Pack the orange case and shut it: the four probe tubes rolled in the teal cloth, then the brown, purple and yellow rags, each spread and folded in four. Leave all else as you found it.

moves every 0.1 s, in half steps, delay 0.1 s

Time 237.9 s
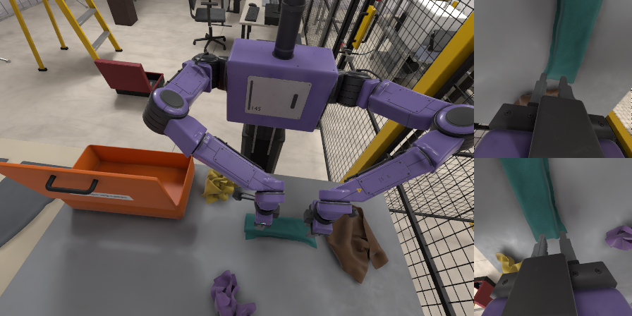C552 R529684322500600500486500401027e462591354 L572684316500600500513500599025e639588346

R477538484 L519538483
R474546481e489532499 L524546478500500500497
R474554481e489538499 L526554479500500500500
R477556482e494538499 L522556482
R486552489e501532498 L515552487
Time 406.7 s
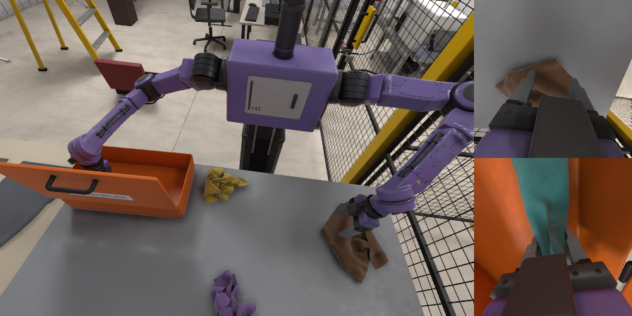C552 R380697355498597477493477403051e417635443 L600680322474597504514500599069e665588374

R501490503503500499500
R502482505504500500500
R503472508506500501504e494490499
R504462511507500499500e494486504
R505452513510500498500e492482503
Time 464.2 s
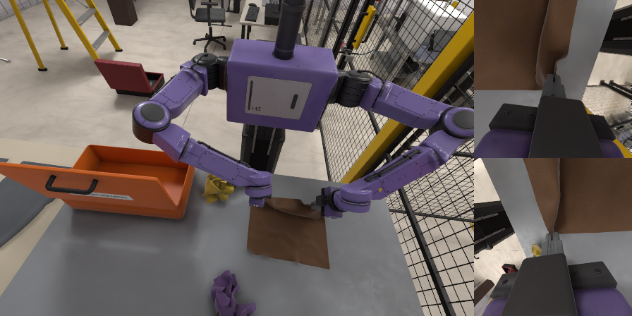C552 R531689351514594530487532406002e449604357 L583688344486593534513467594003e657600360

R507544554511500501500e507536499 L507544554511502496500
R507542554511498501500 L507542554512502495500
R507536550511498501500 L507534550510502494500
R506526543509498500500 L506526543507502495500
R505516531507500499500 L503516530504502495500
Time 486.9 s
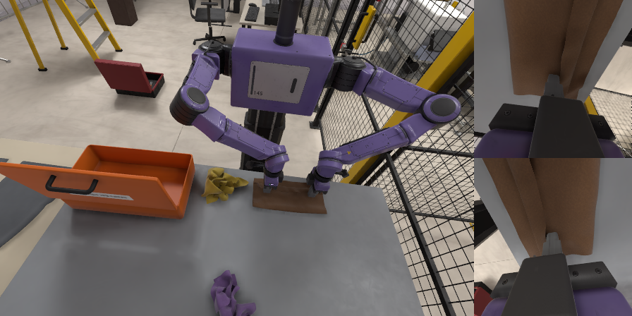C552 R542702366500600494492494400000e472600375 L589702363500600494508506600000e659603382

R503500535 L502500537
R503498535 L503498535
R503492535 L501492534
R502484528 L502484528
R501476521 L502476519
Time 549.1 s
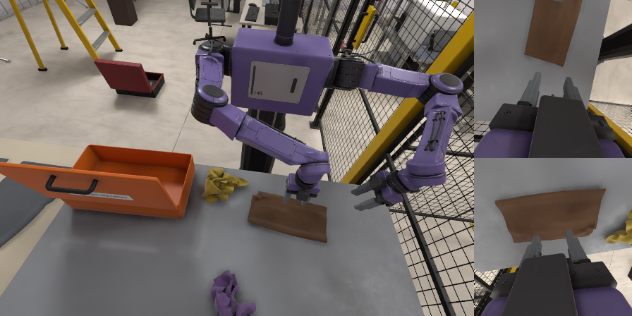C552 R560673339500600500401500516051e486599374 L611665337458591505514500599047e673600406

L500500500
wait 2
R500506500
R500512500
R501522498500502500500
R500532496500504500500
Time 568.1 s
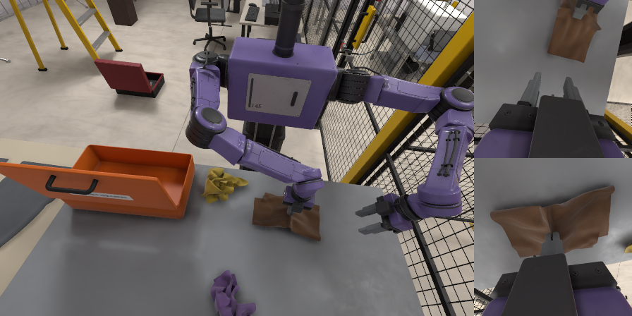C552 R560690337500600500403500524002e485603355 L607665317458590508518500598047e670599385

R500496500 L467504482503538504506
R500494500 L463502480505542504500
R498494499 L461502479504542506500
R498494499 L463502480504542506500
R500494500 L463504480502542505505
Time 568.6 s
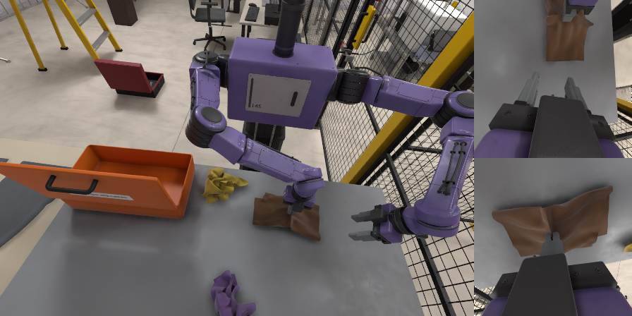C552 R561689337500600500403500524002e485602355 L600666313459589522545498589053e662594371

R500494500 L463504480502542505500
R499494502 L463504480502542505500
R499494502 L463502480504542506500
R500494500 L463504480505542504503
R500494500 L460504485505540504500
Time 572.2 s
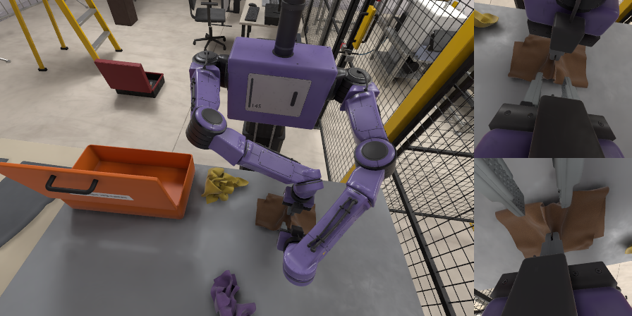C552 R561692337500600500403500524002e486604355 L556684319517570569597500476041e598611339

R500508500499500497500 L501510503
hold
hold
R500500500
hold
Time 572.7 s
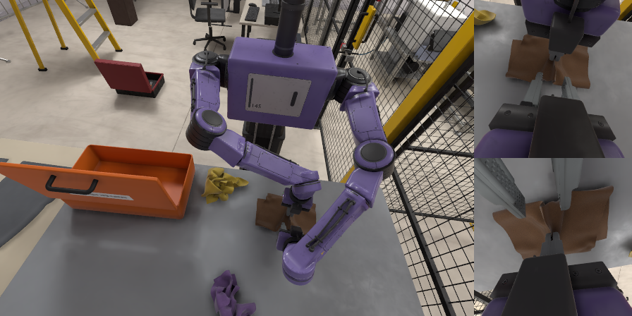C552 R561693337501600500403501524002e485604355 L557686320517571569597500476041e598612339

hold
L499502502
L500504504500500500497
L503510508
L505516512
L506522516
L506526519500500500497
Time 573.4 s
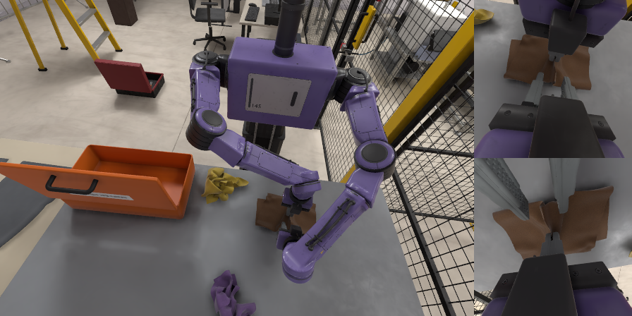C552 R560693337501600500403501524002e485605355 L557688321517571569597500476038e599612339

L507528521e521516503
L507530521
L507526517497500501500
L506522514
L504514511
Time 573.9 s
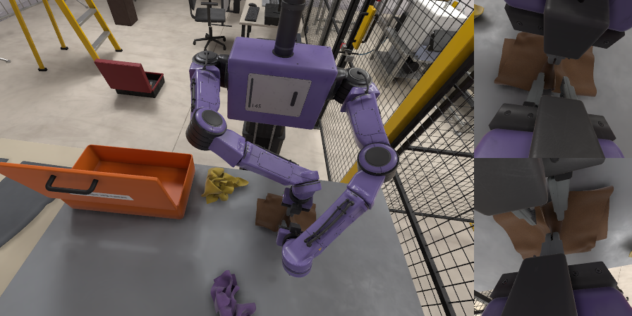C552 R561693337501600500403501524002e485605355 L559694326517571568597500476035e602615339

L503508508
hold
hold
hold
L500500500500500500482
hold
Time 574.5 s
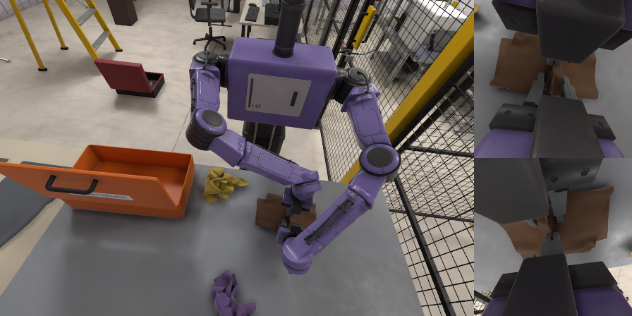C552 R560693337501600500403501524002e485605355 L559696327517571568597500476035e604616339

hold
hold
L500500500500500500483
hold
hold
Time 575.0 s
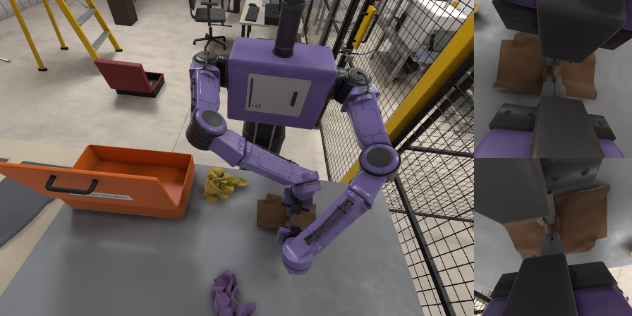C552 R561693337501600500403501524002e485605355 L559696327517571568597500476003e604616339

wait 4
R497500501501502503526 L503500499501502498500
R497500501500502504540
R499498502501500503540 L502498501
R500496500500500500515 L500494500500500500500
R501490503 L500486500
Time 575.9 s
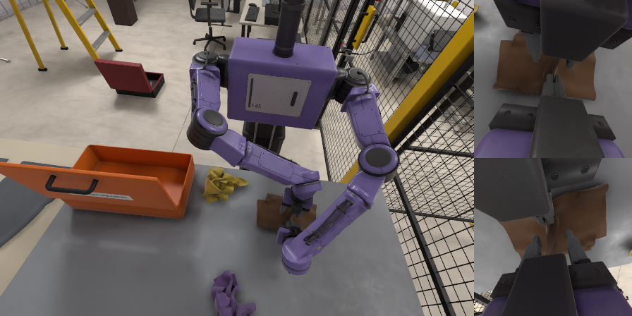C552 R560693337500600500403500524056e486604355 L559696327518571568597499475003e603616339

R501486503 L498480499
R502480505 L501472498
R501476507 L501466498
R502472510e496484500 L501462498
R501472507499500502506e496488500 L499462497
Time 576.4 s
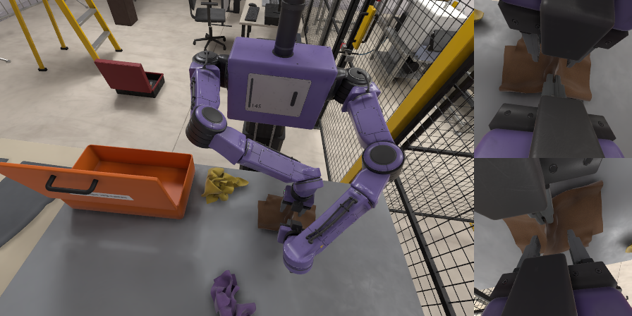C552 R561690338500600500403500525056e485602355 L559691326518571568597500475003e605613339

R501476507 L500468500
R500480504502500501503 L500474500
R501488503502500501500 L500482500
R501492503 L499486497
L500494500502500501500
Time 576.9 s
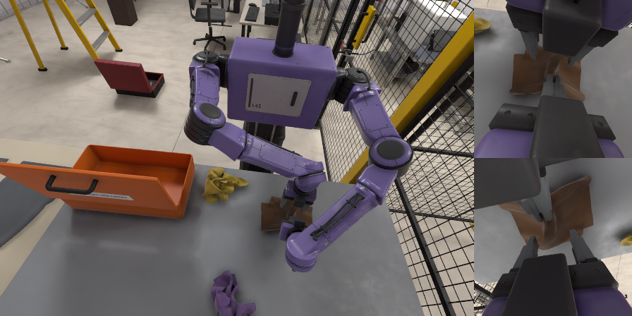C552 R561685339499600500403499525065e485599355 L559684326518571568597500475003e606608338

R500498500 L500498500
hold
hold
hold
R502502501500500500504
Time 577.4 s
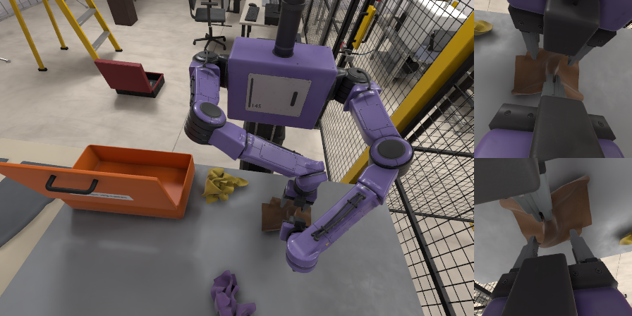C552 R561684339499600500403499525065e485599355 L559684326517571569597500475003e606608338

R504504502500500500517
R508510502
R511516501498500499500
R513524502
R511530501
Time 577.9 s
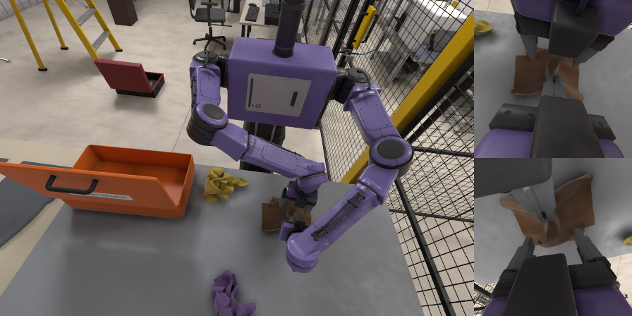C552 R563687339499600500403499525082e487600355 L559684326517571569597500475003e606608338

R506530501
R502528501
R500520500
R500512500501500498484e496512500
Re494514499
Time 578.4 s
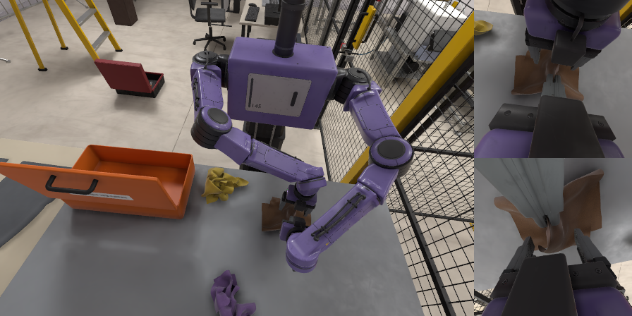C552 R564693339500600500403500524068e489603355 L559684326517571569597500475003e606608338

R497502501500500500481
R497500501
R496500500500500500490
R496500500500500500490
R496500500500500500490
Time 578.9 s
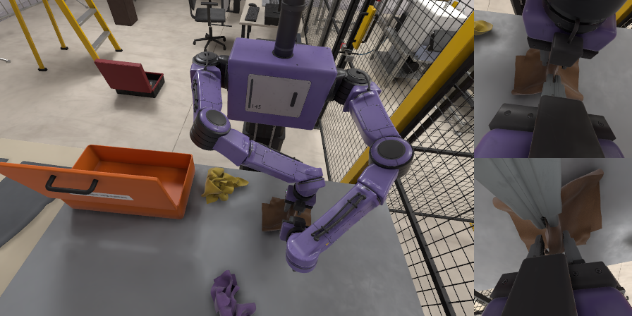C552 R563693339500600500403500524039e488605355 L559684326517571569597500475003e607608338

R497500501500500500490
R497500501500500500490
R497500501500500500490
R497498501500500500490
R497498501500500500490
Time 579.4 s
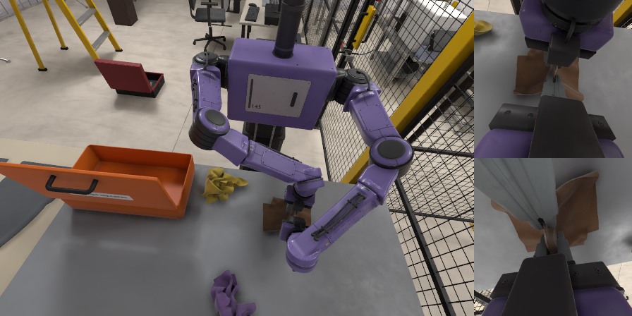C552 R562693340500600500403500524014e487604355 L559684326517571569597500475003e606608338

R497500501500500500493
R500500500500500500495
hold
hold
hold
L500500500500500500516
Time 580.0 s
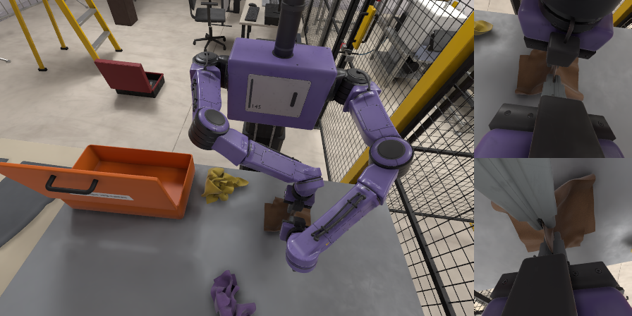C552 R562693340500600500403500524007e487604355 L559684326517571569597500475003e606608338

L500498500500500500520
L499496497
L498494495
L495488491
L494484486
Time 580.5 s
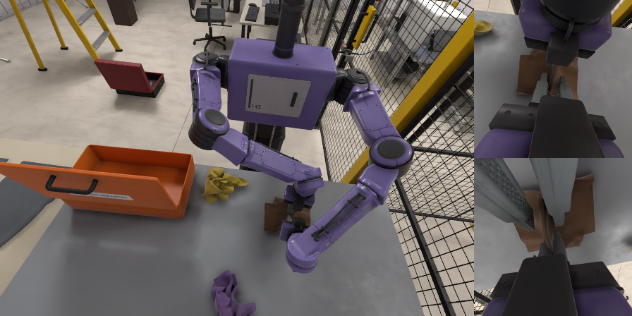C552 R562693340500600500403500524007e487604355 L559683325517571569597500475023e606608338

R500498500 L492476476
R500496500 L492472471500500500503
R500494500 L492470470
R499494502 L493470472498500499505
R499492502 L495472473498496499500
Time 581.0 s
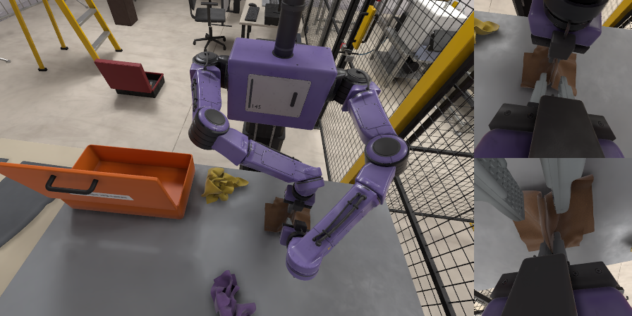C552 R562692339500600500403500524007e487604355 L558678320517571569597500475026e602606338

R500490500 L496474476498492499504
R500484500 L501476476498490499500
R500480500500498500500 L502476477497488501505
R500472500 L504478478497488501500
R500468500 L507478477497486501504
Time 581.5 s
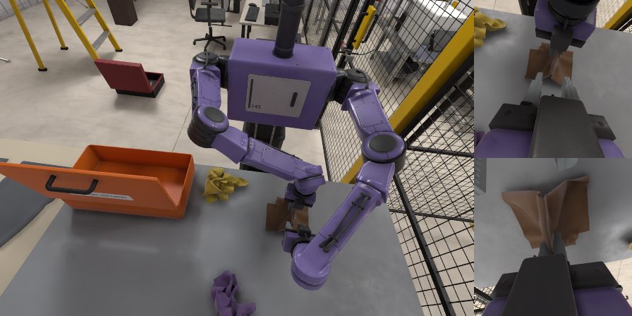C552 R562689340500600500403500524007e486601355 L557671314513572568598500482040e600603338

R500460500e491480500 L510478478498486499500
R499456502e491480500 L513480477498486499504
R499452502e488476501 L515482478497486501500
R499448502 L519482478497486501505
R500442500 L521482479497486501500
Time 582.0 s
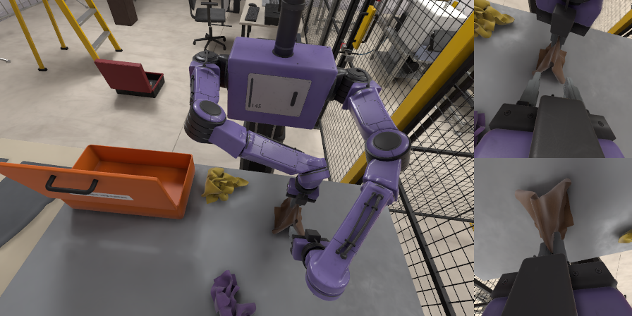C552 R562680340500600500403500524007e484595355 L560667309505573568600500493053e602601338

R500440500 L524484483498488499500
R500444500e491470505 L523488485498490499500
R500454500e494478504 L520490487498490499503
R500468500e496486503 L512494493
R500478500e499490502 L509496495
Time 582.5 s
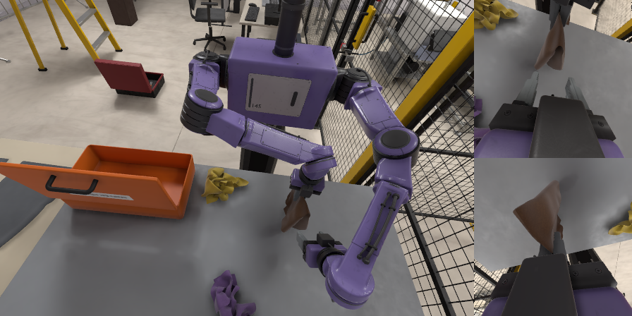C552 R562667340500600500403500524007e483589356 L565664305499574567600499502056e606600338

L505498498500498500500
hold
hold
hold
hold
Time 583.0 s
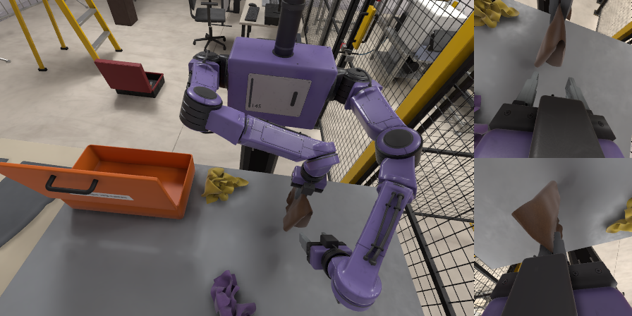C552 R562666340500600500403500524007e483588356 L566663305498574567600499503056e606599338

hold
hold
hold
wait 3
R493494501 L498498499498498499500
R486488502499500497500 L497498496498494499500
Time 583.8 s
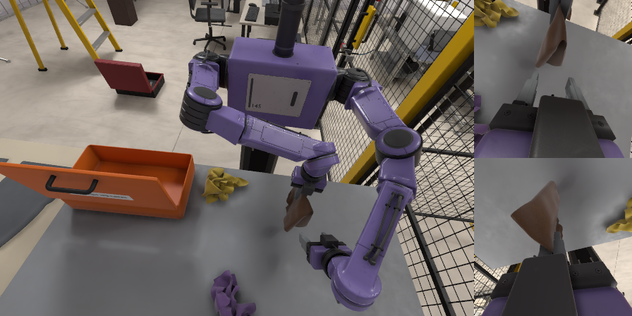C552 R562666340500600500403500524007e483588356 L566663305498574567600499503056e606599338

R473476505 L496494494496486498500
R462466510500498496500 L495492491496480498503
R445450513500496496500e430474511 L495488487495472497500
R432440516501496494500e414474516 L494484484493468497500
R425434517501496494500e405470525 L492482480493464497500e533488505
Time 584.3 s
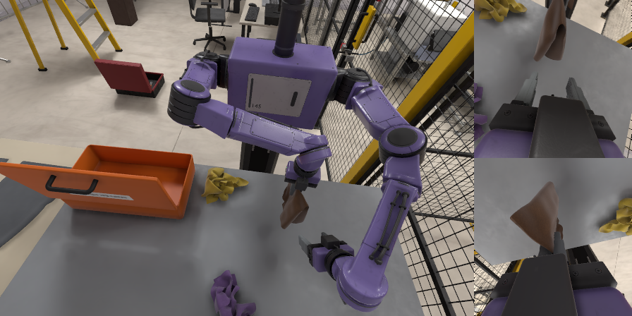C552 R556660341503600499403503523007e474584357 L565662303492576565599498515059e608598338

R422434518501496494500e405470532 L492484480493462497500
R418438518499496493500e401476539 L493484479493460497500
R413446520499496493500e398484546 L494484479493460497503
R408460520500496491500e395498551 L493484479491462496500
R404470520500494491500e393508559 L492484480491462496503
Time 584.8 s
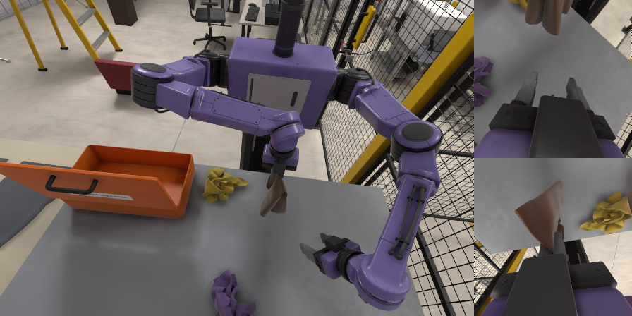C552 R536645345510599498402510519007e447579367 L563658298475580554589497546062e617594340

R399482520500494491500e394520567 L493482479491462496500
R397488519500494491500e396526576 L493482479492462498500
R399490520500494491500e402532583 L495482478492462498500
R399490520500494491500e408534593 L495484478493462497500
R399490520498494490500e417536602 L495484478493460497500
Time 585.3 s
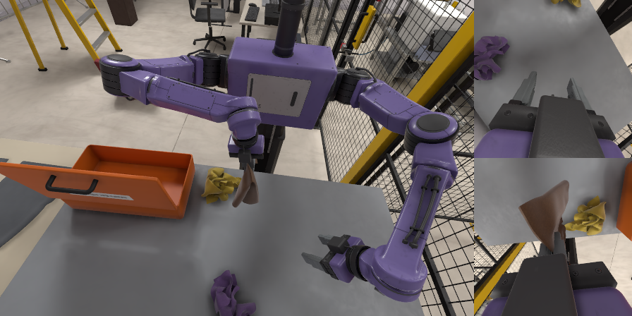C552 R513640350518598498403518515007e424585385 L561654293463584539571499570063e623589343

R397490519498494490500e424540610 L492486480494460495503
R397490519498496490500e436542613 L489490481494462495500
R398492522500496491500e449542613 L484492483496462494500
R399492520500494491500 L481496484498460495500
R397494519501494489500 L479498488498460495500
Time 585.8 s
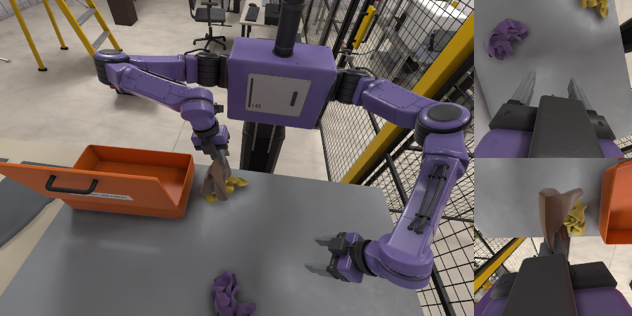C552 R493638354526597496404526511007e411592406 L559652289457587524549499587066e626585345

R398496517501496489500 L479500488498462495500
R397502519501498489500 L478500490498462495500
R398506517501498489500 L477500489500462496500
R396510516499498488500 L477500489500460496500
R397512515499500488500 L477500487500460496500
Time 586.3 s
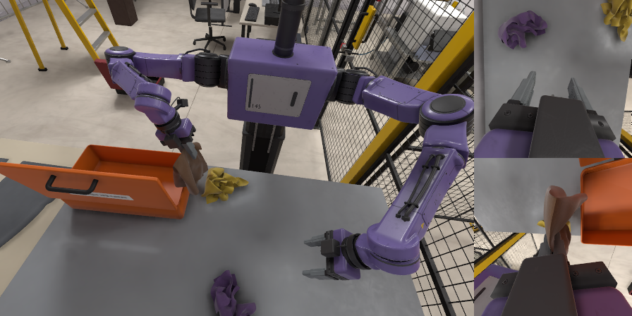C552 R470638358535594497407535508007e407601430 L554652286456589510520499598066e626580346

R397516515501500489500 L479500488499462493500
R404530514501500489500 L479500488499462493500
R414548512501500489500e510512547 L479500488499462493500
R438572508500500491500 L481502489498460495500
R460586505 L481500489498462495500
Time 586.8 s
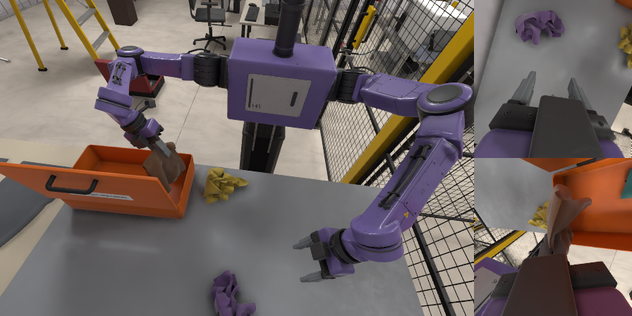C552 R448643361544590496410544507007e409607445 L549652283459591497489499599066e621574347

R481584502499500497500 L485500490500466496500
R490572502499500497500 L486500491500472496500
R496550500 L492500494499480497500
R497532501 L495500497
R500516500 L498500499500494500500
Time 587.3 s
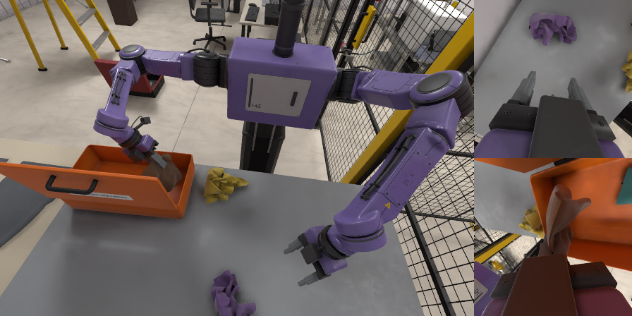C552 R443660362547588497412547507007e410608448 L546652281464593487465500594066e614568348

R500506500 L500498500500498500500
L500498500
hold
hold
L500500500
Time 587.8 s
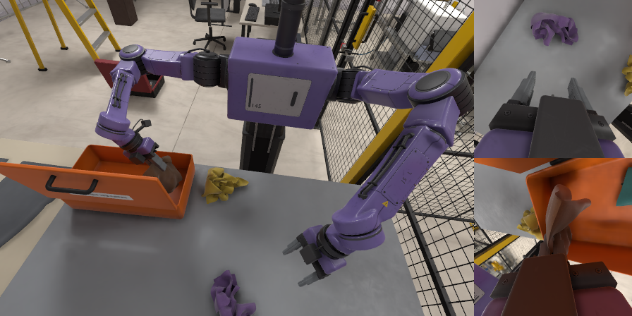C552 R442662362546588496412547507007e410609448 L545652281465593486462500593066e613567348

hold
hold
hold
hold
hold
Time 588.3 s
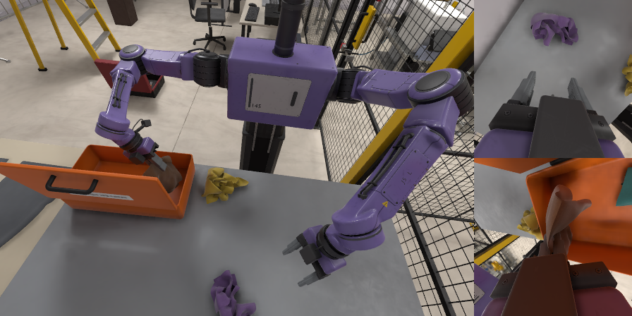C552 R442662362546588496412547507007e410609448 L545652281465593486463500593066e613567348

hold
hold
hold
hold
hold
hold
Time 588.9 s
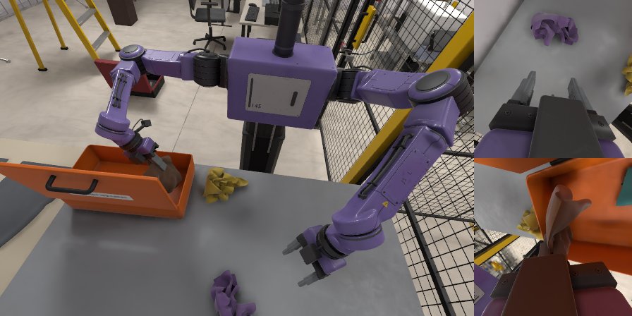C552 R442662362547588496412547507007e410609448 L545652281465593486463500593066e613567348

hold
R504500500499500497500
R510502498
R519506498500500496500
R526512497500500496500
R526524497499500493500
R520534496499500493500
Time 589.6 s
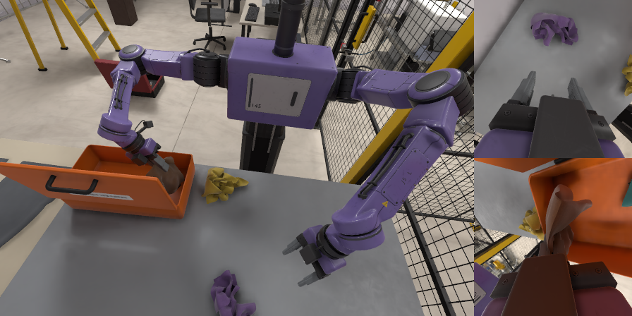C552 R445663361548587496413549507007e410608447 L545652281465593486463500593066e613567348

R500538500499500493500
R479538503499500493500
R462534504
R455530505
R451528505
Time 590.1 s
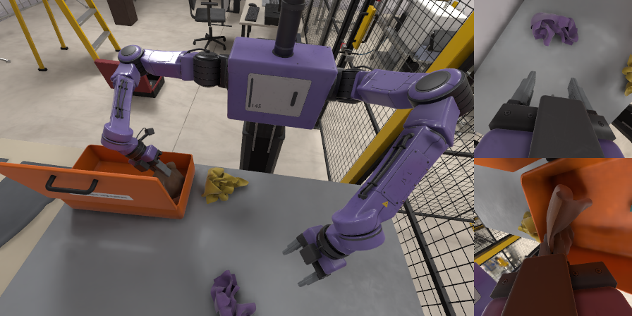C552 R444671361553585496416553507007e410609446 L545652281465593486463500593066e613567348

R451526505
R454530504
R458532504
R465530503
R472526502
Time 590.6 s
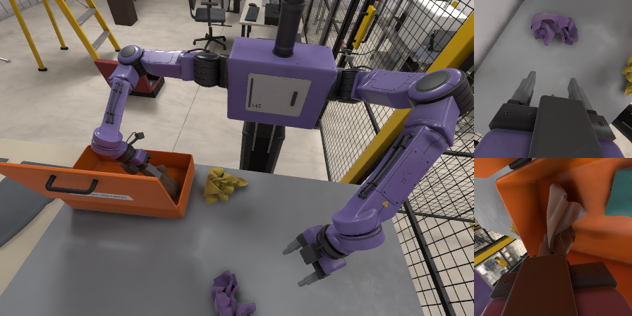C552 R434678362553584496416554507007e410609445 L545652281465593486463500593066e613567348

R481520502
R488512501
R495506502
R497502501
hold
